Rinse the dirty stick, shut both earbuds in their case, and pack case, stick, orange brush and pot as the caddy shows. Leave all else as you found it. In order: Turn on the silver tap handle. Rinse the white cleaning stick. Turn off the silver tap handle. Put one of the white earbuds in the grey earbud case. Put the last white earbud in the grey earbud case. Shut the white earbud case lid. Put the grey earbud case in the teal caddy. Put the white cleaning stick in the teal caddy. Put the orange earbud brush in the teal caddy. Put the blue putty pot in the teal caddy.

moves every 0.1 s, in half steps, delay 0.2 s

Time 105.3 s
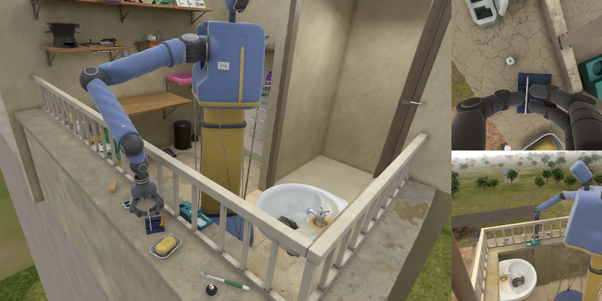C526 R425704499507600503595493532006t500485659i515513660m485514660e356567569

hold
hold
hold
hold
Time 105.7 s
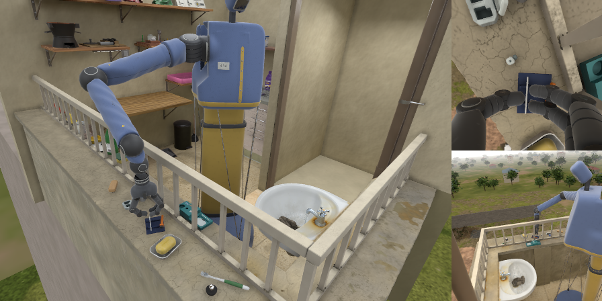C526 R425704499507600503595493532006t500485659i515513660m485514660e356567569

hold
hold
hold
hold
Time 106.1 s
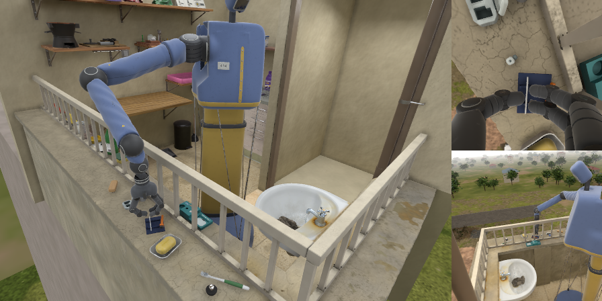C526 R425704499507600503595493532006t500485659i515513660m485514660e356567569

hold
hold
hold
hold
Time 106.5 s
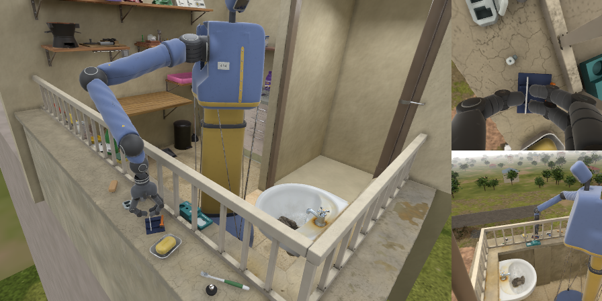C526 R425704499507600503595493532006t500485659i515513660m485514660e356567569

hold
hold
hold
hold
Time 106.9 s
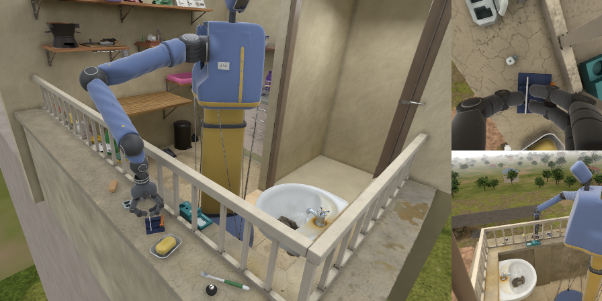C526 R425704499507600503595493532006t500485659i515513660m485514660e356567569

hold
hold
hold
hold
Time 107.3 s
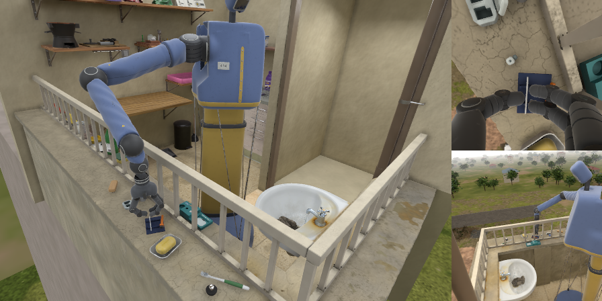C526 R425704499507600503595493532006t500485659i515513660m485514660e356567569

hold
hold
hold
hold
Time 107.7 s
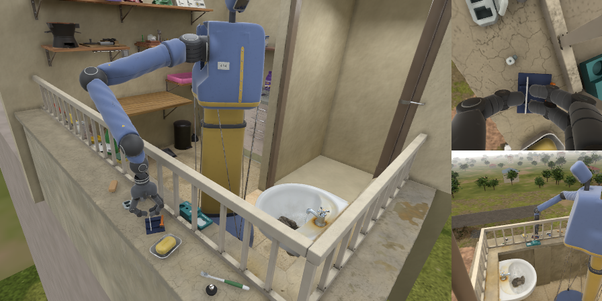C526 R425704499507600503595493532006t500485659i515513660m485514660e356567569

hold
hold
hold
R501474499494502497500t500492500i500508500m500508500e487484507
